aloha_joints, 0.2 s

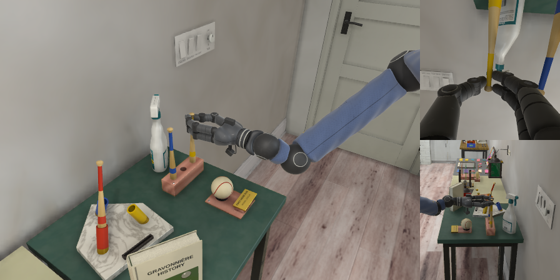R joints -12 68 -31 112 61 -32 -44, 690 -677 225, 90 -44 -1, 44 90 0, 9, tips 0 -18 178, 15 12 179, -15 16 179. Torso joints 835. Base. Camera 510 209 758, 12 -82 -56, -99 -15 1
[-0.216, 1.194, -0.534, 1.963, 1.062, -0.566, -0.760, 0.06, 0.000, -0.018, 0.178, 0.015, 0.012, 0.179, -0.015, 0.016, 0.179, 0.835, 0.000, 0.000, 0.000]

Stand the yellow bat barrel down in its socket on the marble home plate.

[-0.216, 1.195, -0.533, 1.964, 1.062, -0.567, -0.759, 0.00, 0.000, 0.002, 0.168, 0.015, -0.001, 0.172, -0.015, 0.003, 0.172, 0.836, 0.000, 0.000, 0.000]
